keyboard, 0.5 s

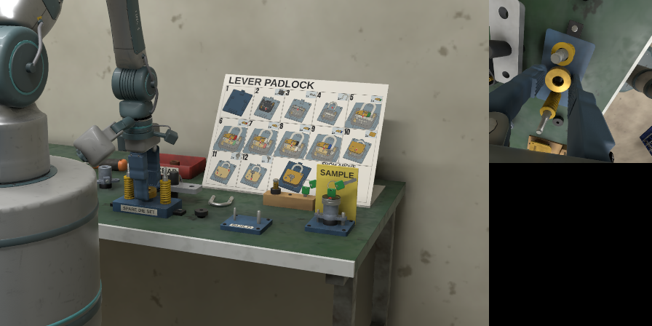R -218 475 1581, 4 100 8, -35 9 -93, 41. Base. Camera 518, 0 25 97, 100 -1 0

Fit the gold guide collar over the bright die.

> f7 k4 j2 x10
